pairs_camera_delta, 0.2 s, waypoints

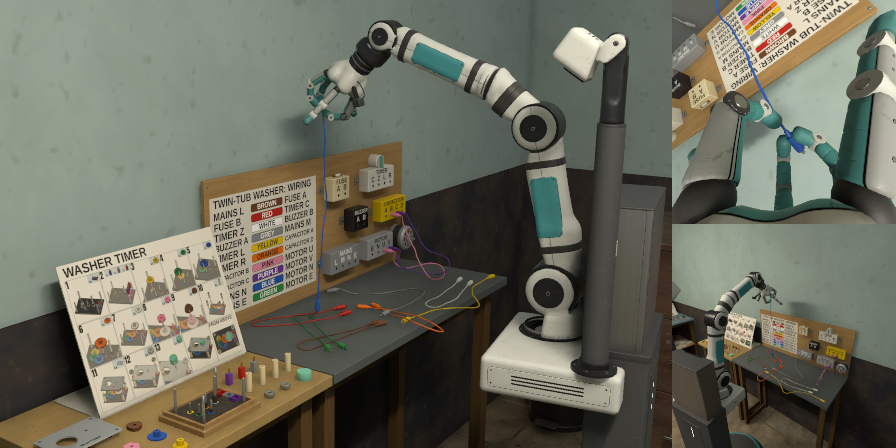R -40 -280 2040, -62 60 50, -60 -78 18, 19, tips 0 -17 132, 111 -36 131, 11 14 133, -11 14 133, -112 -36 130. Base. Camera 721, 0 -97 -22

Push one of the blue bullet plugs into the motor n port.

position x=+0 y=+0 z=+0 grip=-15 thumb thumb_x=+0 thumb_y=+0 thumb_z=+0 index index_x=+4 index_y=-1 index_z=-4 middle middle_x=-19 middle_y=-3 middle_z=-11 ring ring_x=+19 ring_y=-3 ring_z=-10 little little_x=-3 little_y=-1 little_z=-3 | base forward=+0 left=+0 turn_left=+0.0
